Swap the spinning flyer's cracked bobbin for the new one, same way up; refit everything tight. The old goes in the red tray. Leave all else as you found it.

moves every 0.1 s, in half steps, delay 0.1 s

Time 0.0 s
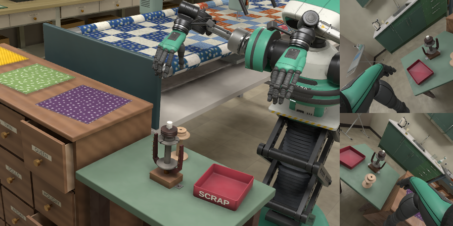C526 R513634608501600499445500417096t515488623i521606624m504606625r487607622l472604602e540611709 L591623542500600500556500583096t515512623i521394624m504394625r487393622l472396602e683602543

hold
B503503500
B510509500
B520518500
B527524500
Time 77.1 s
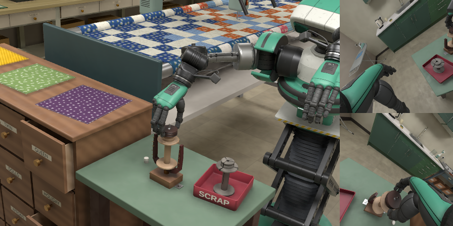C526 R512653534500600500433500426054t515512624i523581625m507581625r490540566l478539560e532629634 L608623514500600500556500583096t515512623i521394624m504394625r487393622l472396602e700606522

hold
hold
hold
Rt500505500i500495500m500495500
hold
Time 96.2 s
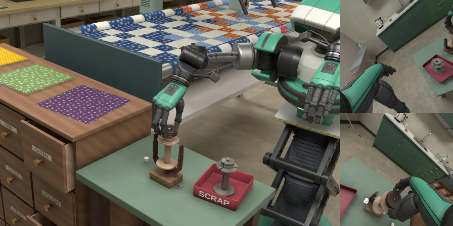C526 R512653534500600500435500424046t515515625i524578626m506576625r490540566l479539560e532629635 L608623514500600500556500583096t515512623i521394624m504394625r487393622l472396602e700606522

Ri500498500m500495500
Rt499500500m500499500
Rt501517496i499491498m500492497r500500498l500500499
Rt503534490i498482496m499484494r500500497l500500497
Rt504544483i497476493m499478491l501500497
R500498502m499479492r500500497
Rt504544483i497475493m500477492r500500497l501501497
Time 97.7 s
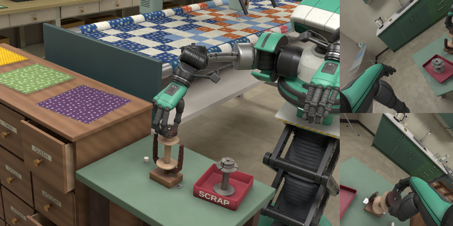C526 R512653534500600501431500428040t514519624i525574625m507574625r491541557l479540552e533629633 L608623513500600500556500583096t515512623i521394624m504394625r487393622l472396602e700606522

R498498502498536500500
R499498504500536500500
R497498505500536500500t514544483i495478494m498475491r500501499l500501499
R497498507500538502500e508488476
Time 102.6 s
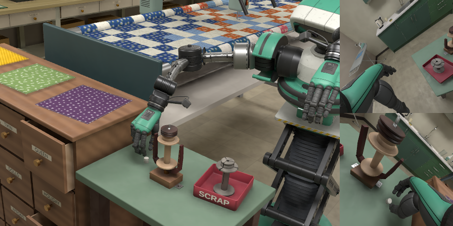C526 R495687559500600500440500420026t515526625i523568625m506568625r490540566l478539560e531638661 L608623514500600500556500583096t515512623i521394624m504394625r487393622l472396602e700606522

hold
hold
R502508498500498498500
R504520497e500498500
R502530500
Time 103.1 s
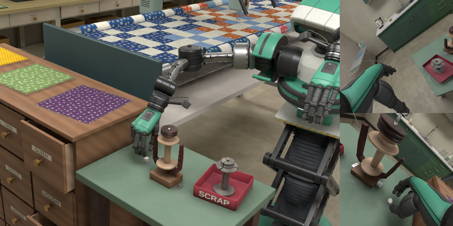C526 R495689559500600500441500419026t515526625i523568625m506568625r490540566l478539560e531638661 L608623514500600500556500583096t515512623i521394624m504394625r487393622l472396602e700606522

R500532500
R500528500
R502520500
hold
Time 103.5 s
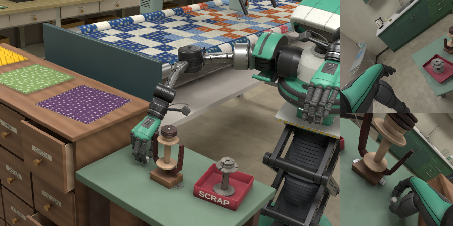C526 R495694559501600500441501419026t515526625i523568625m506568625r490540566l478539560e531639660 L608623514500600500556500583096t515512623i521394624m504394625r487393622l472396602e700606522

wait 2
Rt500504500i500497500m500497500
Rt500507500i500495500m500495500
Ri500495500m500495500
Rt500506500i500495500m500495500
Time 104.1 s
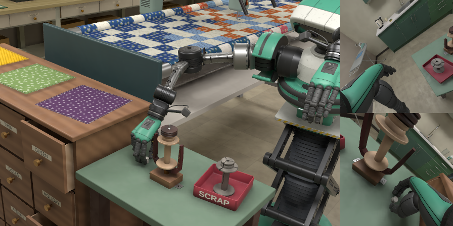C526 R495695559500600500441500419019t515531625i523565625m506565625r490540566l478539560e531639660 L608623514500600500556500583096t515512623i521394624m504394625r487393622l472396602e700606522

Rt500505500i500495500m500495500
Rt500505500i500495500m500495500
Rt499500500i500495500m500500499
Rm500500499
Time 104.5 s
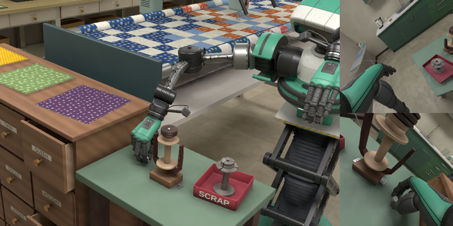C526 R495695559500600500441500419011t515534625i524559626m506561626r490540566l478539560e531639660 L608623514500600500556500583096t515512623i521394624m504394625r487393622l472396602e700606522

Rt500507498i500498499m500496498l501500499
Rt501512497i499498499m500494499r500500497l501500497
Rt502510497i500499499m500496499
Ri499498499m500496499r500500497
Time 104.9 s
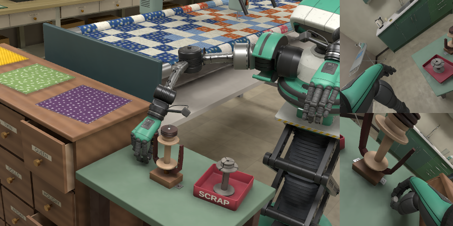C526 R495695559500600500441500419009t515535625i524558626m506560626r490540564l479539558e531639660 L608623514500600500556500583096t515512623i521394624m504394625r487393622l472396602e700606522

Rr500500497l500500498
Rt500507498i499496499m500495498l500500498
hold
Rr500501498l500501498
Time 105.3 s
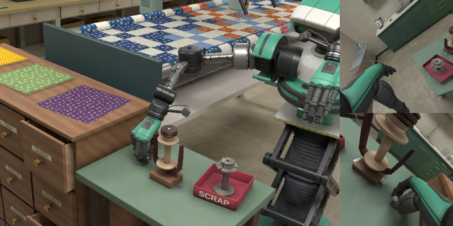C526 R495695559500600500441500419009t516536624i524559626m506561626r490540561l479539555e531639660 L608623514500600500556500583096t515512623i521394624m504394625r487393622l472396602e700606522

R500490502t500508498r500501498
R500472502m500495498r500501498l500501498
R500446500r500501498
R502420498l500501498
